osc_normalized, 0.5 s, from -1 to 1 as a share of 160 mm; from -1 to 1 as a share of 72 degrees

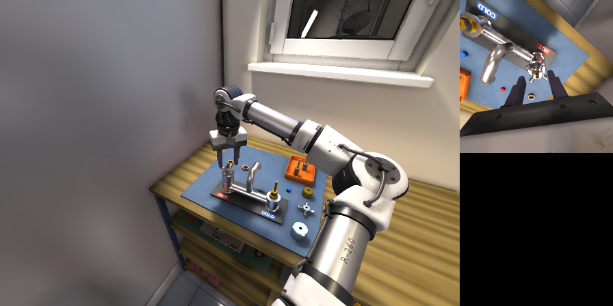R 713 144 153, 0 1 -100, -52 85 1, 45. Base. Camera 255 22 527, 79 20 -58, 25 -97 0

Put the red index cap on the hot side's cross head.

[0.363, -0.199, -0.024, -0.006, -0.001, 0.208, 0.19, 0.000, 0.000, 0.000]
